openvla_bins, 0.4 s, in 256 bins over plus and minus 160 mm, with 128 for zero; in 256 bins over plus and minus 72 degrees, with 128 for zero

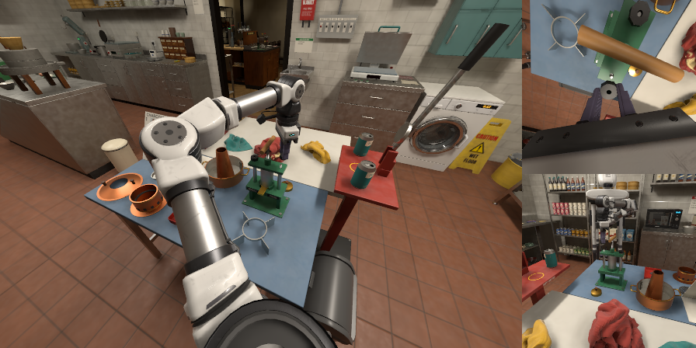R 86 -76 647, 1 75 66, -18 -65 74, 27. Base. Head 7 41. Camera 676, 0 -76 -66

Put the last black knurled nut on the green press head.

124 128 131 128 124 125 37 128 128 128 128 128
